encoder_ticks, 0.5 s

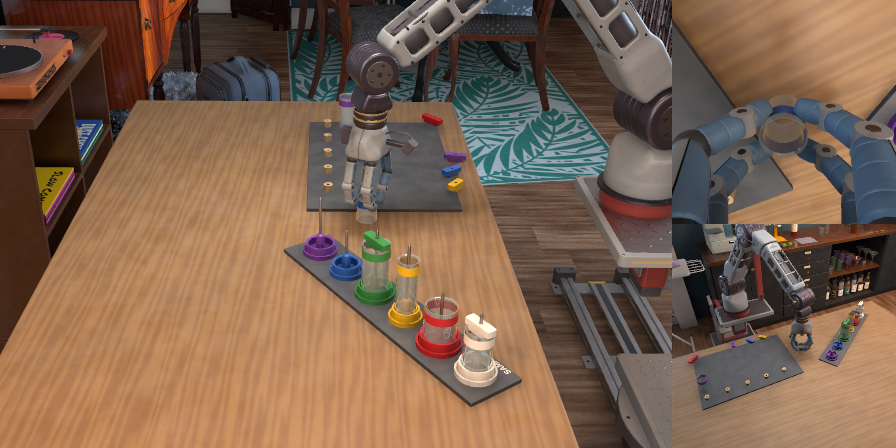R joints -17 34 93 0 53 -47, 875 171 52, 1 0 -100, 44 90 0, 16, tips 18 -16 146, 18 16 146, -18 16 146, -18 -17 146. Torso joints 344. Base. Camera 943 1577 772, -1 -88 -48, -100 0 1
1858,2431,3105,2047,2650,1511,16,18,-16,146,18,16,146,-18,16,146,-18,-17,146,344,0,0,2048

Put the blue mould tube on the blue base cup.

1786,2453,2951,2046,2783,1583,1,18,-10,144,18,5,142,-18,7,143,-18,-5,142,344,0,0,2048
